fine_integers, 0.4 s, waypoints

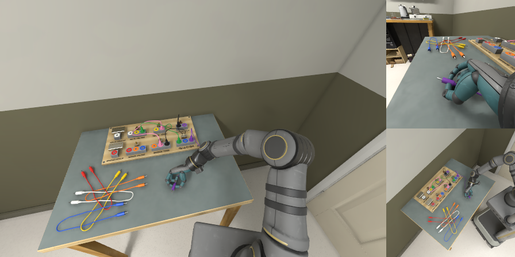R 292 293 7, -67 12 -73, 17 98 0, 1, tips 14 28 89, 17 47 91, 5 37 56. Base. Camera 20 171 654, 69 10 -71, 15 -99 0
29236,29286,689,-2087,-23856,-811,129,1425,2840,8933,1745,4750,9137,517,3707,5596,0,0,0

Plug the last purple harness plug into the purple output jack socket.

29153,29250,3229,-2080,-23851,-814,29,1586,3158,8869,1610,4346,8932,520,3756,5289,-13,5,0
